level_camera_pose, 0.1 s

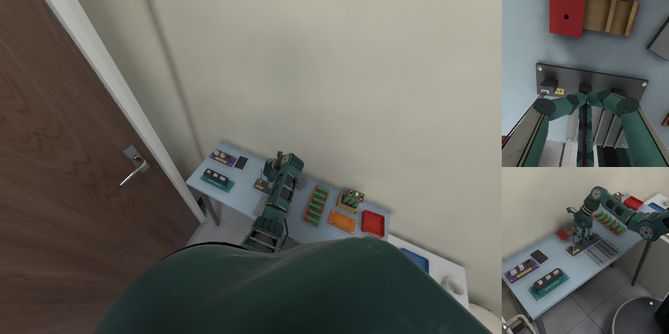R 102 762 436, 0 100 0, 65 0 -76, 5, tips 0 -9 153, 10 6 152, -10 6 153. Base. Head -35 55. Camera 824, 0 82 57, 100 0 0
R525690359500600500565500424005t500500500i500500500m500500500 B500500500 E500500

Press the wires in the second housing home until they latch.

R525690359500600500565500424000i495497497m505497497
